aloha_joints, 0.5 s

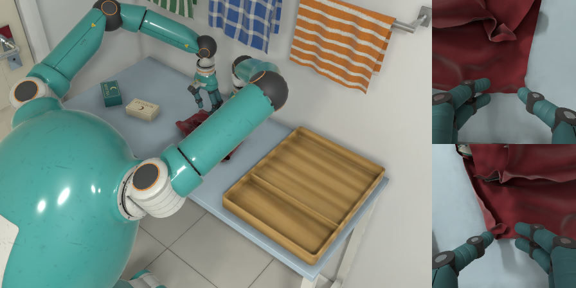R joints 145 47 -119 85 -57 64 143, 576 -90 34, -1 2 -100, 1 100 2, 28, tips 0 -23 145, 12 22 146, -12 22 146. L joints 144 43 -118 80 -57 65 143, 587 64 36, 1 0 -100, 1 100 0, 36, tips 0 27 146, 12 -26 146, -12 -25 147. Torso joints 308. Base. Camera -294 -730 966, 56 47 -68, 65 -76 1
[2.518, 0.746, -2.054, 1.397, -1.002, 1.139, 2.494, 0.28, 0.000, 0.027, 0.146, 0.012, -0.026, 0.146, -0.012, -0.025, 0.147, 2.532, 0.828, -2.084, 1.484, -0.998, 1.113, 2.491, 0.22, 0.000, -0.023, 0.145, 0.012, 0.022, 0.146, -0.012, 0.022, 0.146, 0.308, 0.000, 0.000, 0.000]

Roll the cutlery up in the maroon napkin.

[2.488, 0.734, -2.064, 1.401, -1.020, 1.102, 2.504, 0.28, 0.000, 0.026, 0.145, 0.012, -0.026, 0.146, -0.012, -0.026, 0.147, 2.503, 0.816, -2.094, 1.485, -1.015, 1.079, 2.498, 0.23, 0.000, -0.024, 0.145, 0.012, 0.023, 0.147, -0.012, 0.023, 0.146, 0.309, 0.000, 0.000, 0.000]
